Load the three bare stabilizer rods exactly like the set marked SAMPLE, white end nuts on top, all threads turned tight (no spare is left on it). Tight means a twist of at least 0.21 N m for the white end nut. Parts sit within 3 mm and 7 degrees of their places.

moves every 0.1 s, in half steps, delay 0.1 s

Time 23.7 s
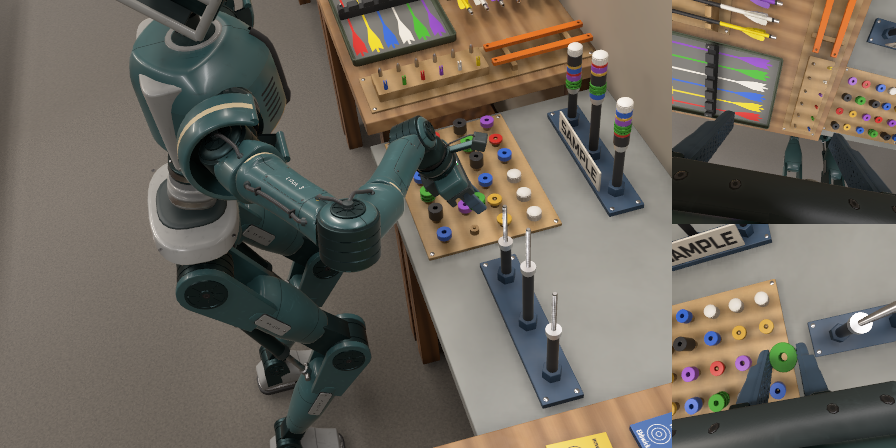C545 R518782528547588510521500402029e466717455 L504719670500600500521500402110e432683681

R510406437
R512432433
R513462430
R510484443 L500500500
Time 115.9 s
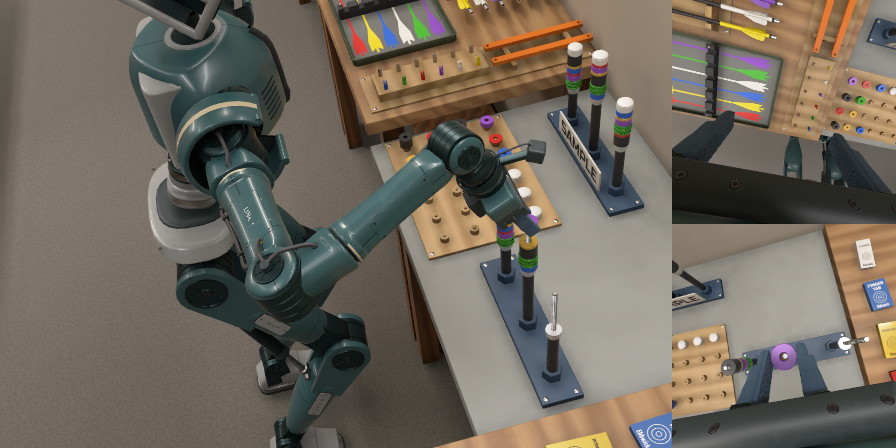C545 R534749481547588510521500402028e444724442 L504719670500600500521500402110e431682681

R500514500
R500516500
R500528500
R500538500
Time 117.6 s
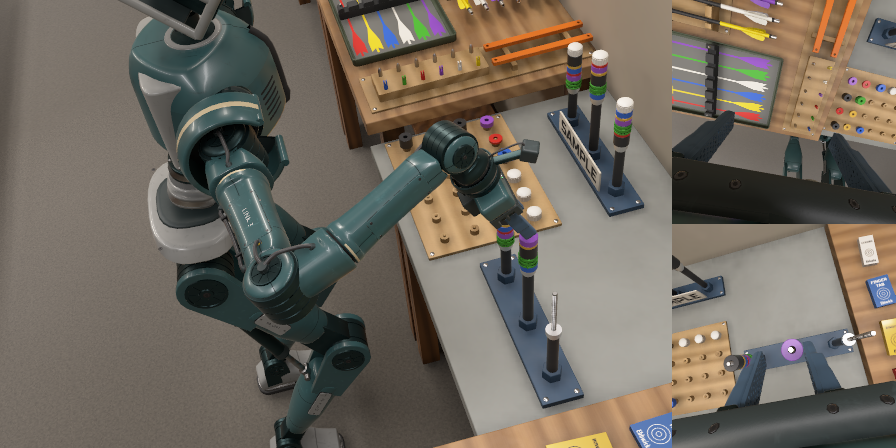C545 R532750483547588510521500402044e444724442 L504719670500600500521500402110e431682681

R487522612
R487534625
R489540626e573486539
R493544623e576486545
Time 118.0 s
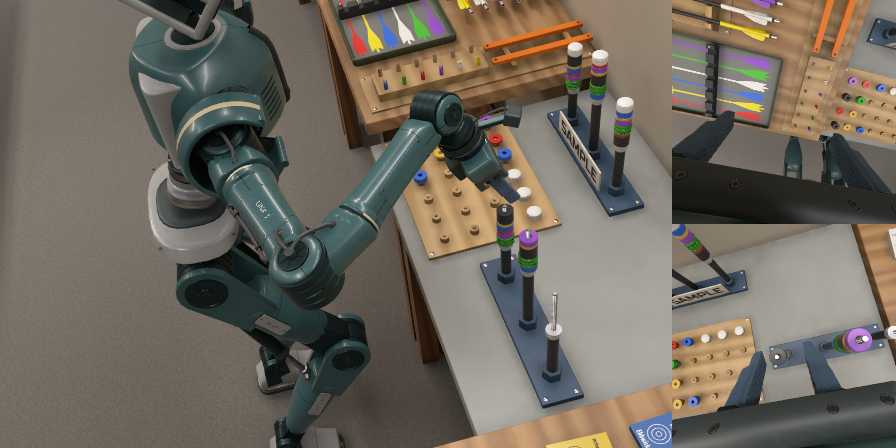C545 R528752507547588510521500402044e455722447 L504719670500600500521500402110e431682681

R499550622
R503558622
R506562617502500502500
R509564614
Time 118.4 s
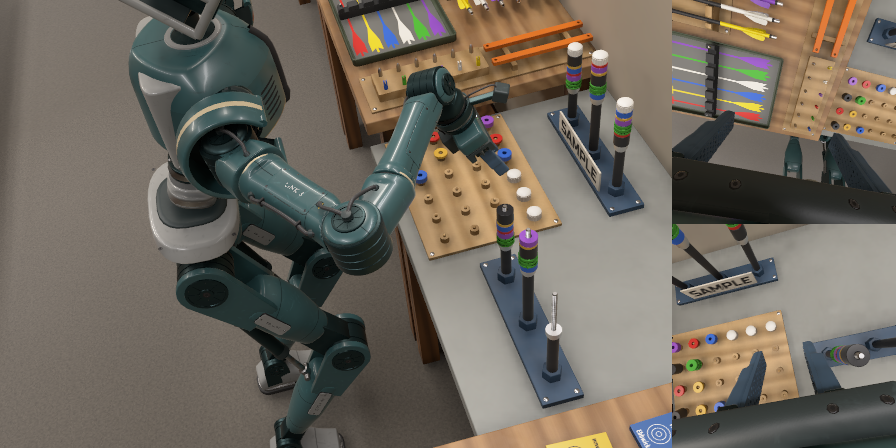C545 R528763534547588509521499402044e473721460 L504719670500600501521500402110e431682681

R511564614e571518594
R511564614e564520600
R511564614e554524604
R511566614
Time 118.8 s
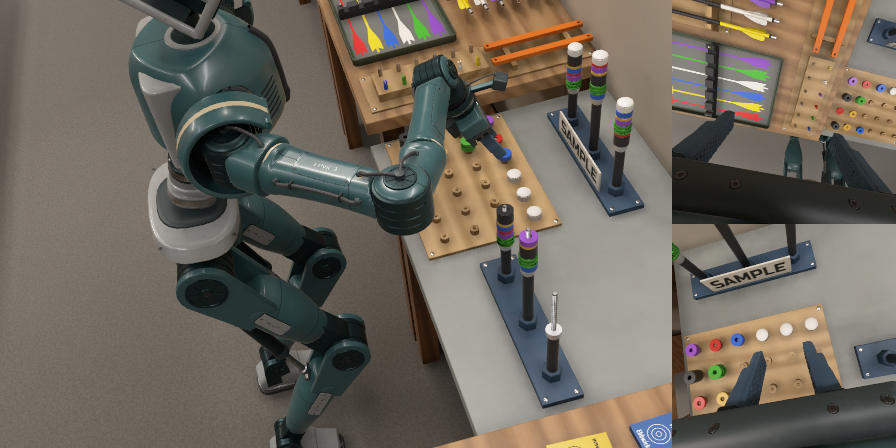C545 R530777559547588509521499402044e489725480 L504719670500600501521500402110e431682681

R511568614
R513564612502500500500
R512560606
R511552592
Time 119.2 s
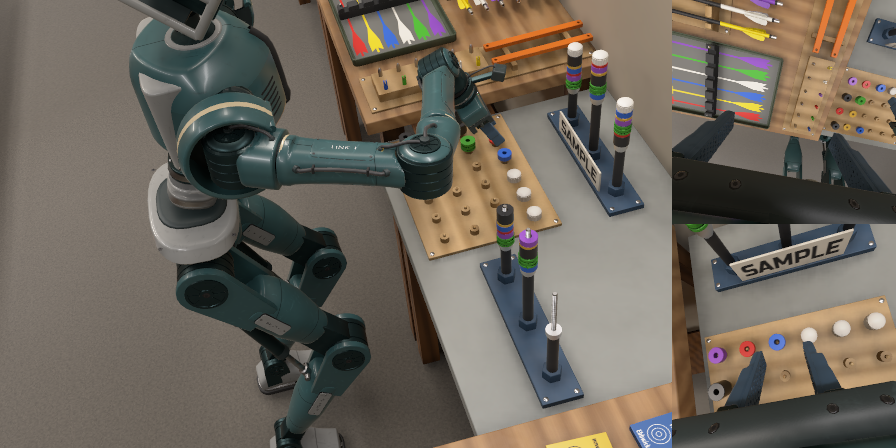C545 R532790581547588510521500402044e496733505 L504719670500600500521500402110e431682681

R508538566
R505524540
R505510517
hold
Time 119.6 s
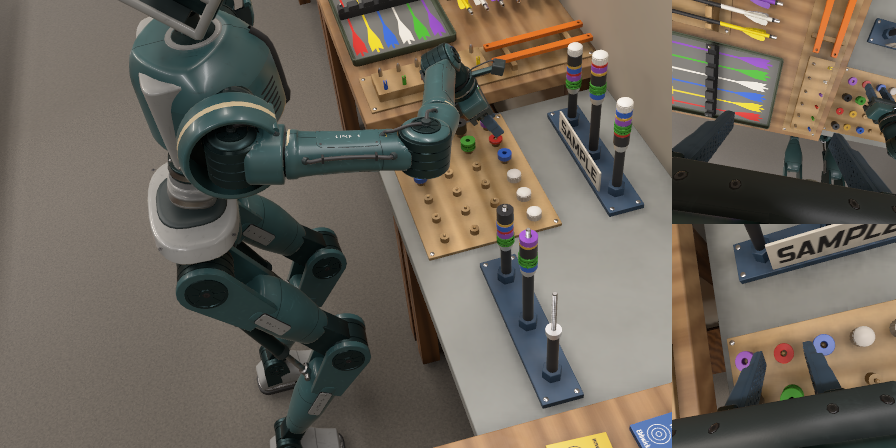C545 R534800599547588510521500402044e496738521 L504719670500600500521500402110e431682681

hold
hold
hold
hold
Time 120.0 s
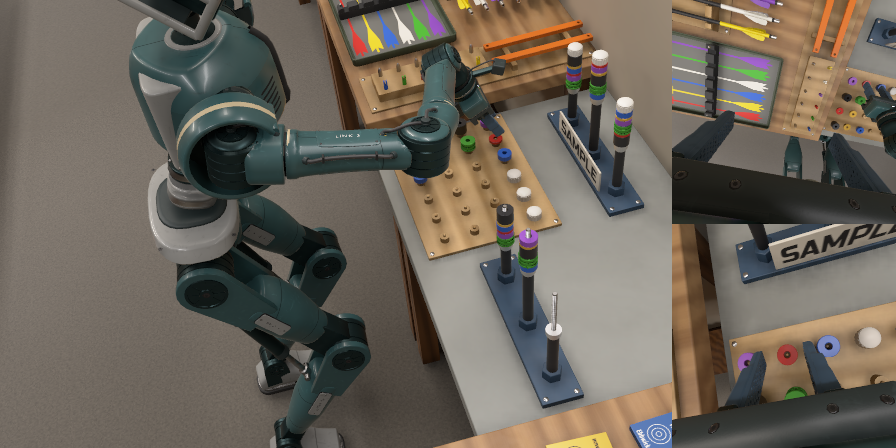C545 R535800600547588510521500402044e496739521 L504719670500600500521500402110e431682681

hold
R502500498
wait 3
R500510502
R500524502
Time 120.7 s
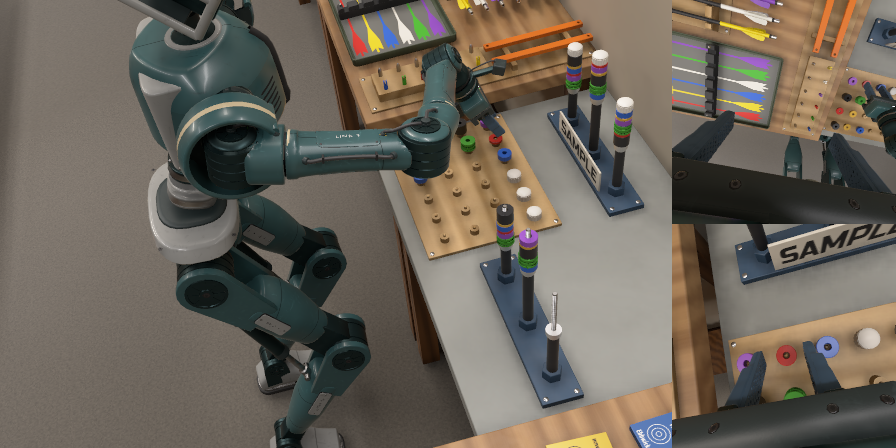C545 R535801599547588510521500402044e496739521 L504719670500600500521500402110e431682681

R500538500
R500544500e497512507
R500536500e497510507
R500520502e497510505
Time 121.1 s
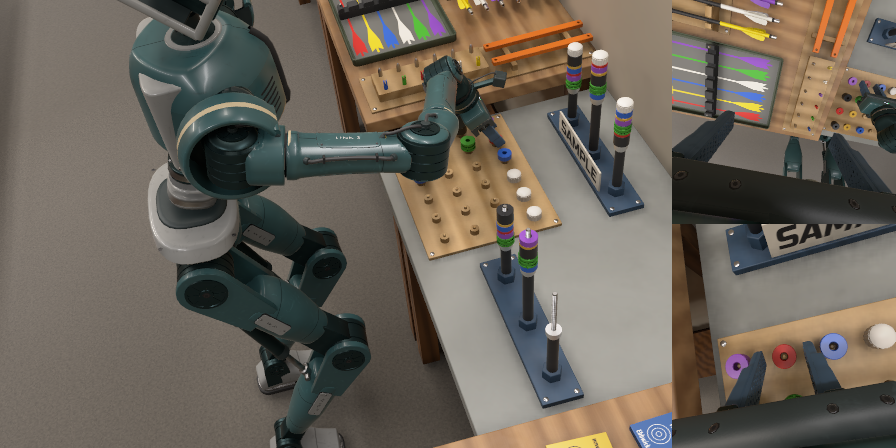C545 R535809600547588510521500402044e496742522 L504719670500600500521500402110e431682681

hold
hold
hold
R500500498500500500473
hold
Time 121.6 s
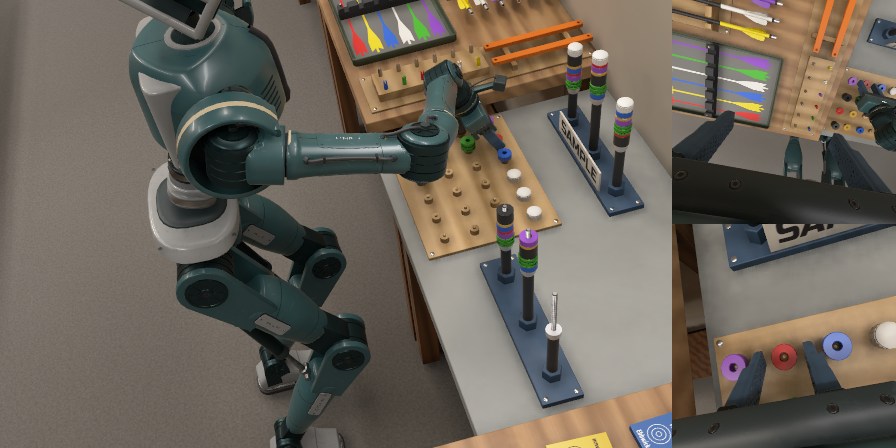C545 R535810600547588510521500402044e495743523 L504719670500600500521500402110e431682681

R500500500
hold
hold
hold
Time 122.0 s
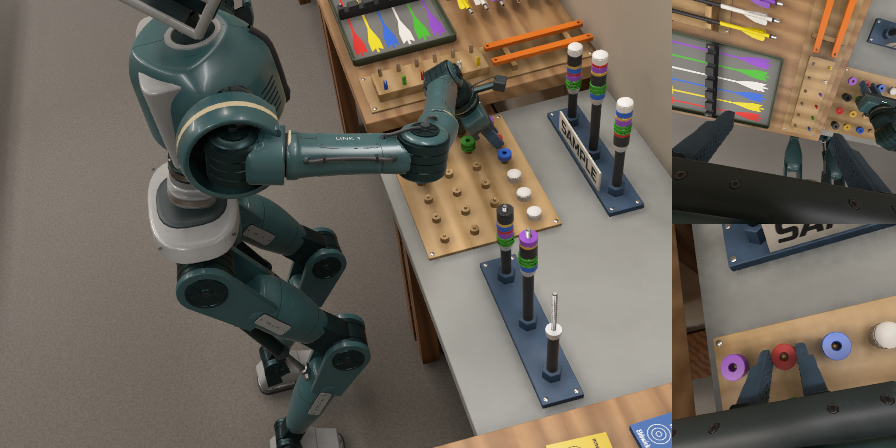C545 R535810600547588510521500402028e495743523 L504719670500600500521500402110e431682681

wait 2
R500484500
R500468498
R501452485
R500444467
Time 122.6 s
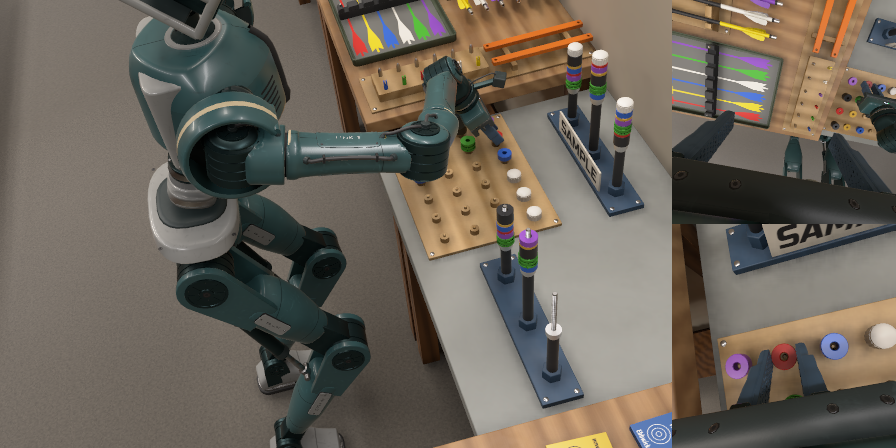C545 R535807600547588510521500402028e496741522 L504719670500600500521500402110e431682681

R502440436
R501444408
R500444390
R499442386
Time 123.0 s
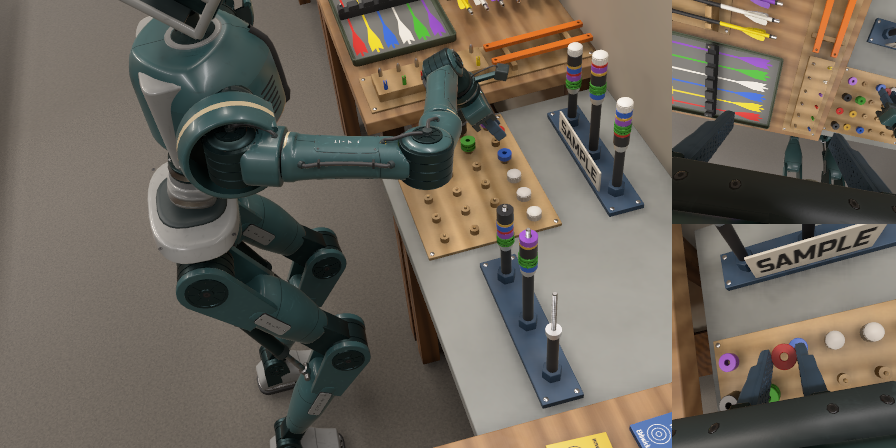C545 R535795587547588510521500402028e497734508 L504719670500600500521500402110e431682681

R500438384e471458389
R500438382498500500500
R500440382
R500440382
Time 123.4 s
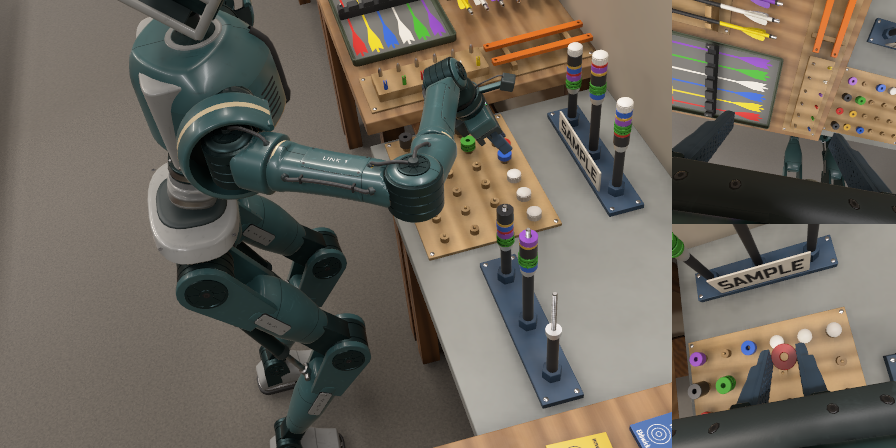C545 R535783565547588511521500402028e490727484 L504719670500600500521500402110e431682681

R502438382
R500440382
R500440384e424482421
R500440382e422482431
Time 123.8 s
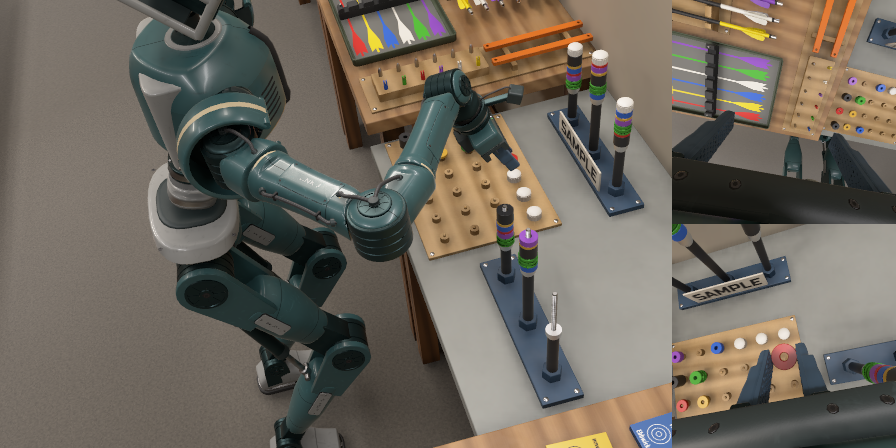C545 R534768537547588510521500402028e476723463 L504719670500600500521500402110e431682681

R500440382498500500500
R500440384
R500440384
R500446384
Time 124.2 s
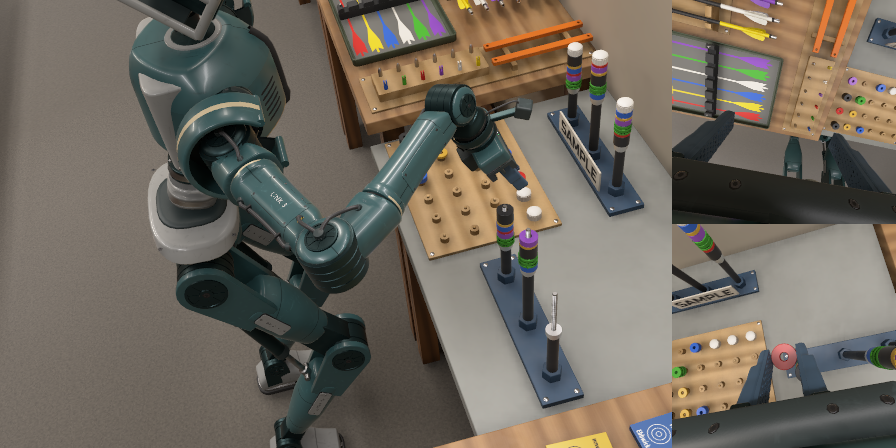C545 R534755511546588510521500402028e460721450 L504719670500600500521500402110e431682681

R501468388
R501494398
R500508427
R500512455500500498500
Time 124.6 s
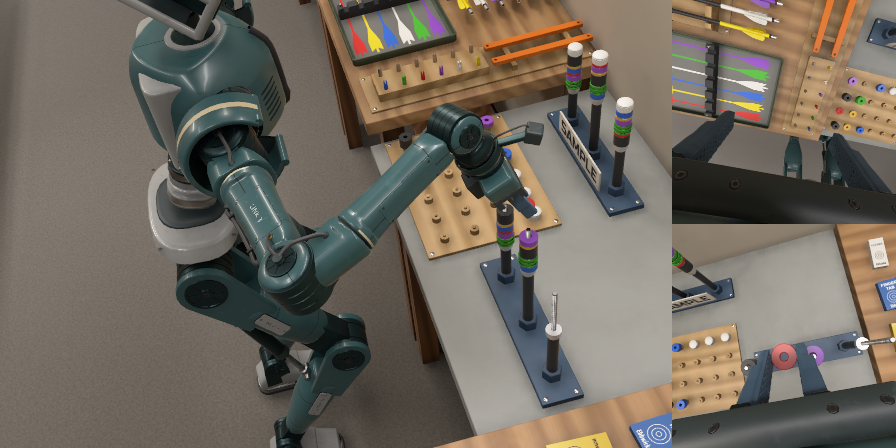C545 R534748487546588511521501402028e448723444 L504719670500600500521500402110e431682681

R500508480
hold
hold
hold
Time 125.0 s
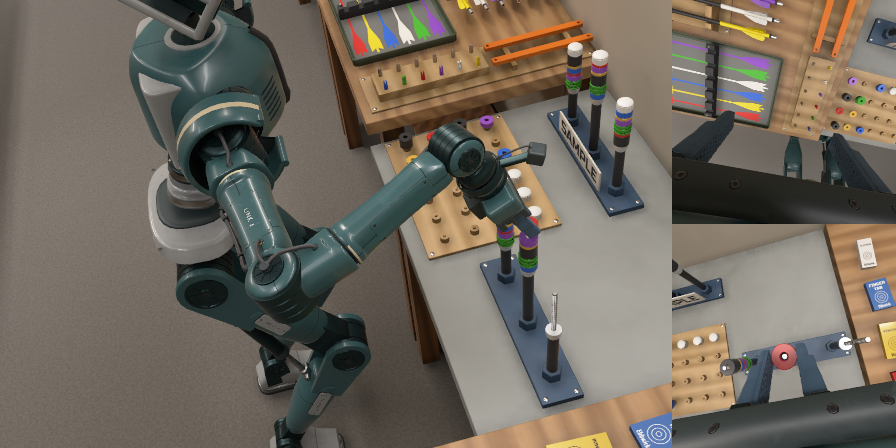C545 R534750481547588511521500402028e444724442 L504719670500600500521500402110e431682681

hold
hold
R498500502
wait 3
R500506500
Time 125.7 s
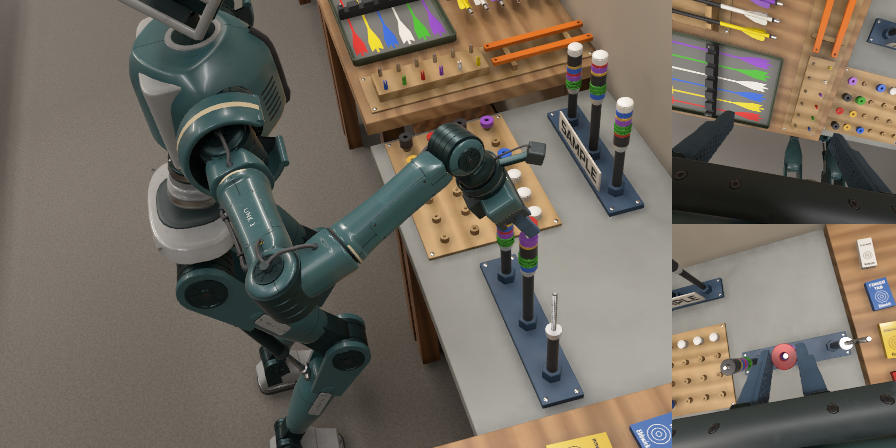C545 R534750481547588511521500402028e444724442 L504719670500600500521500402110e431682681

R500510500
R500514500
R500514500
R500516500
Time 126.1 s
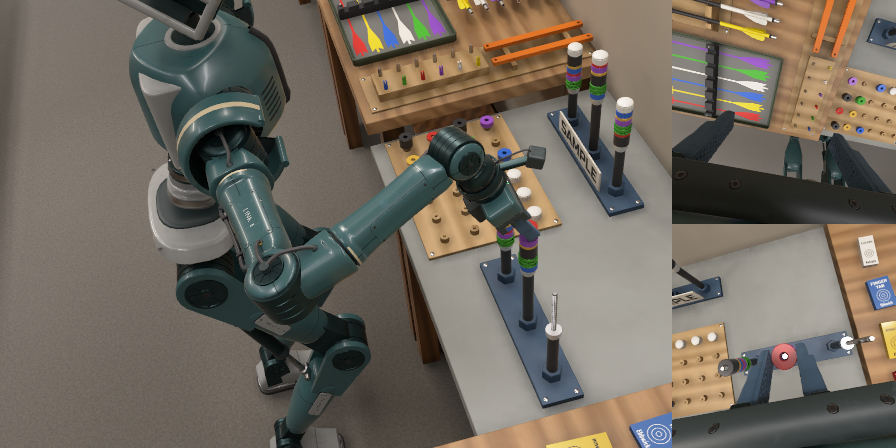C545 R534752481547588511521500402028e444724442 L504719670500600500521500402110e431682681

R500516500
R500512500
R500506500500500500516
hold
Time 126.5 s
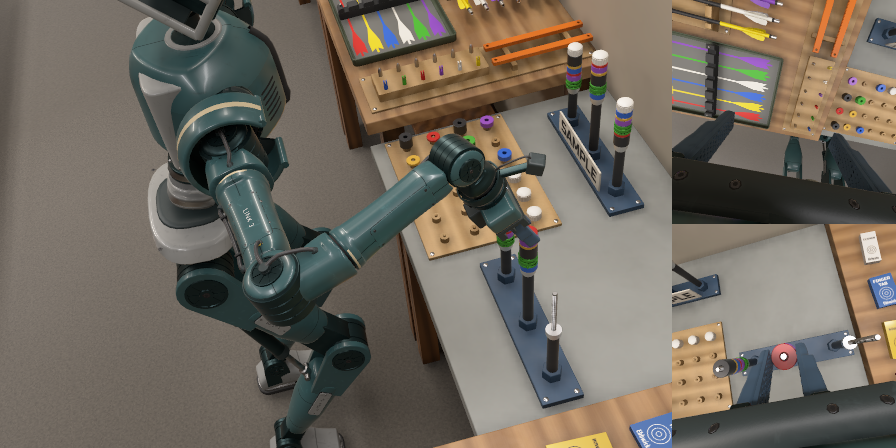C545 R534755481547588511521500402028e443725442 L504719670500600500521500402110e431682681

hold
hold
hold
hold
R489492498
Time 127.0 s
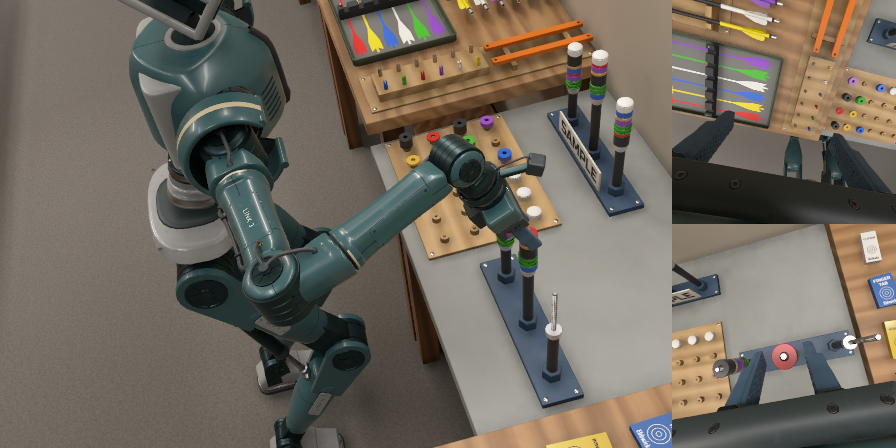C545 R534755481547588511521500402044e443725442 L504719670500600500521500402110e431682681

R478484500
R464480515
R456482537
R463494572
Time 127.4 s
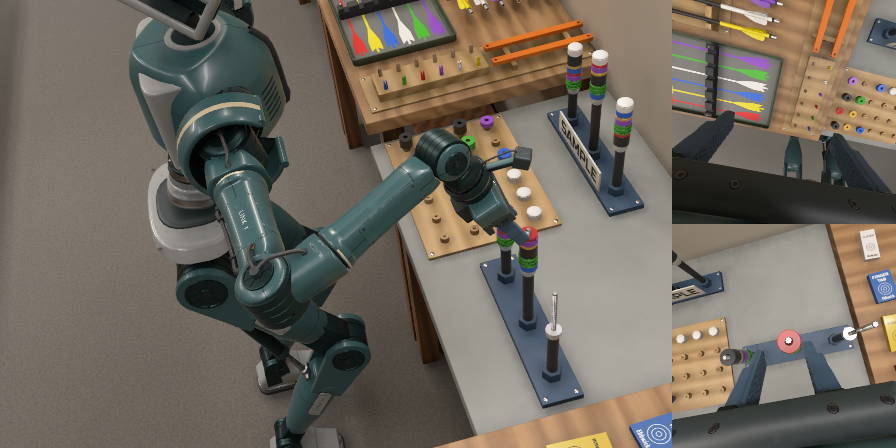C545 R528752484547588511521500402044e440725441 L504719670500600500521500402110e431682681

R474506601
R479516616
R480518622e571480531
R482522621e581478540
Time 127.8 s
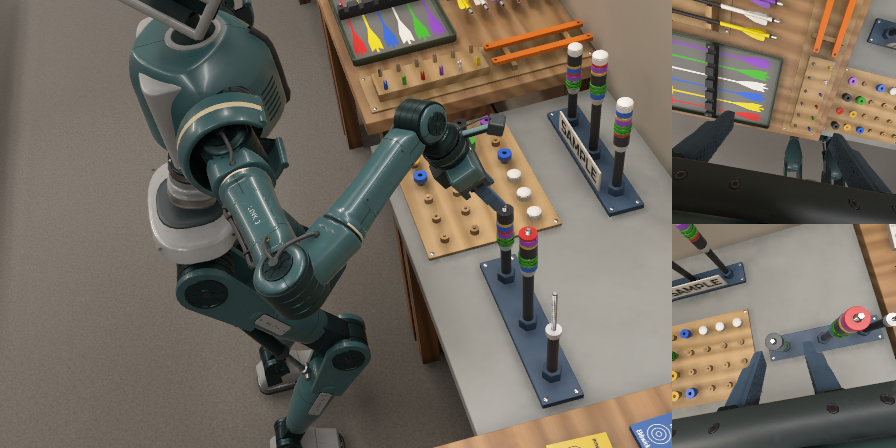C545 R522753505547588510521500402044e447724443 L504719670500600500521500402110e431682681

R484528621e587478551
R486538621
R490542618
R491548614502500502500
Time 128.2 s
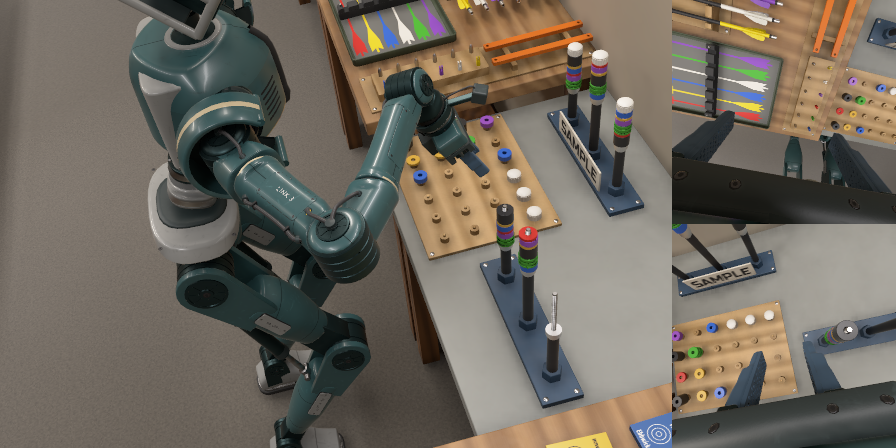C545 R519760532547588510521499402044e466719454 L504719670500600501521500402110e431682681

R495552613
R497556613
R497556611e568516601
R497556611e559518607 Le500500500
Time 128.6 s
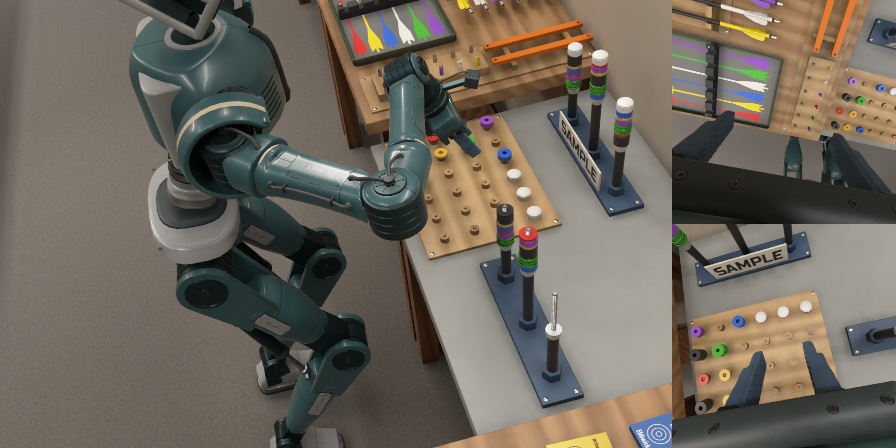C545 R518772556547588510521500402044e484721473 L504719670500600501521500402110e431682681

R498556610e548522611
R498558610
R498556610
R497556611500500502500
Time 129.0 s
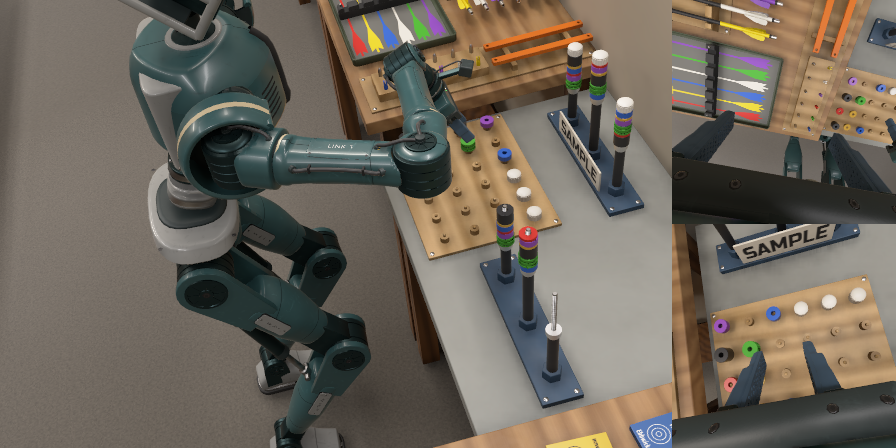C545 R518784581547588510521500402044e495726497 L504719670500600500521500402110e431682681

R498556608
R499552602
R500544586
R501532561
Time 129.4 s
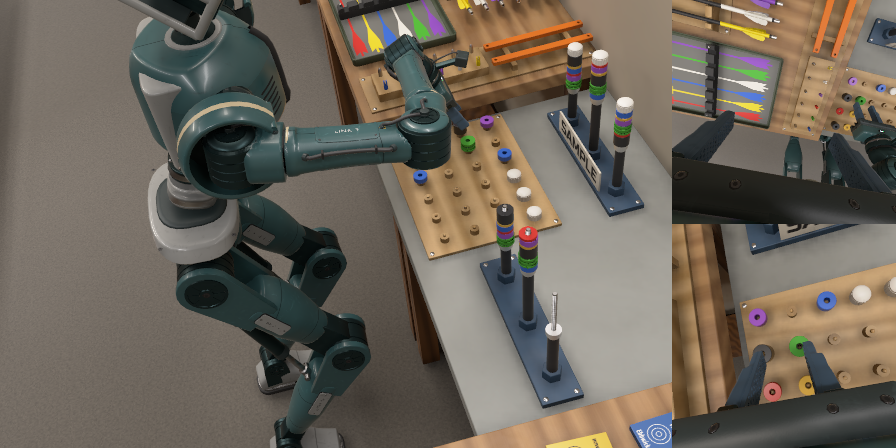C545 R517796603546588510521499402044e497734522 L504719670500600500521500402110e431682681

R503520536
R503510516
hold
hold
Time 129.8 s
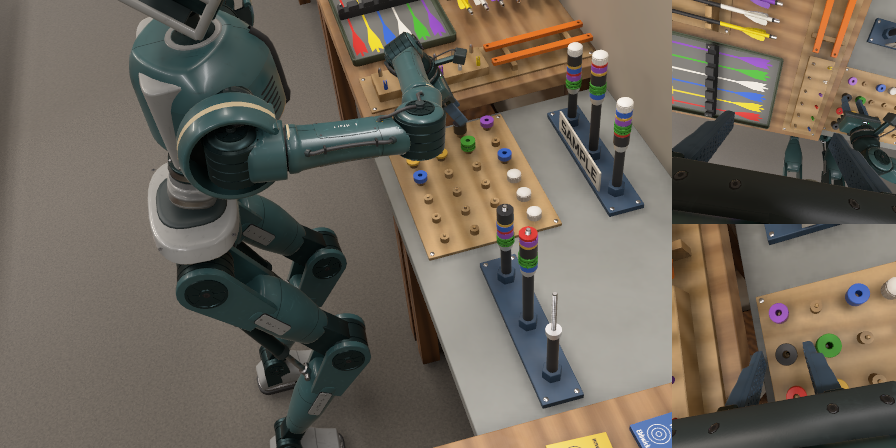C545 R517799610547588510521500402044e495738531 L504719670500600500521500402110e431682681

hold
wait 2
R502498498
hold
hold
